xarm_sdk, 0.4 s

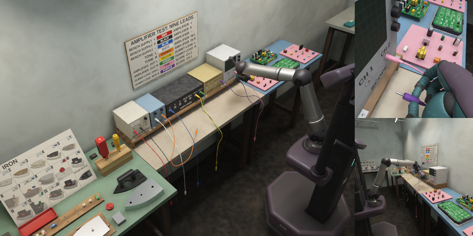R 657 11 904, 41 9 -91, 2 -100 -9, 0, tips 17 35 106, 19 55 108, 7 45 62, -10 43 56, -22 42 51. Base. Camera -464 1393 2113, 60 -46 -65, -65 -76 -6
arm.set_servo_cartesian([656.8, 11.0, 903.9, -174.6, -24.2, -1.0])
arm.set_gripper_position(2)
arm.move_thumb(16.9, 35.0, 105.6)
arm.move_index(18.7, 55.2, 107.8)
arm.move_middle(6.6, 45.3, 62.3)
arm.move_ring(-10.3, 43.0, 55.6)
arm.move_little(-22.0, 41.9, 50.8)
base.move(0.0, 0.0, 0.0)

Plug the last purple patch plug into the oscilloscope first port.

arm.set_servo_cartesian([693.2, 10.8, 901.1, -175.0, -16.2, -4.4])
arm.set_gripper_position(1)
arm.move_thumb(19.0, 42.5, 102.6)
arm.move_index(20.8, 46.6, 102.9)
arm.move_middle(6.6, 44.5, 62.9)
arm.move_ring(-10.5, 43.3, 55.5)
arm.move_little(-21.4, 41.5, 51.2)
base.move(0.0, 0.1, 0.0)
